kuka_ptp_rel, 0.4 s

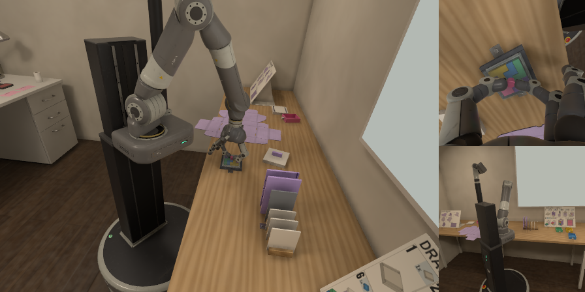R joints -18 25 40 137 -43 33 -107, 269 295 33, 0 0 -100, -100 -9 0, 12, tips 0 -20 158, 30 105 171, 0 15 160, -30 105 171. Torso joints 697. Base. Camera 815 -460 655, -55 66 -52, 75 66 6

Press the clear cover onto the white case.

PTP_REL {A1 -1.03, A2 0.91, A3 -1.22, A4 -0.01, A5 -1.08, A6 -0.91, A7 1.32}
GRIP(0.0)
SET_thumb({thumb_x 0.0, thumb_y 0.2, thumb_z 1.0})
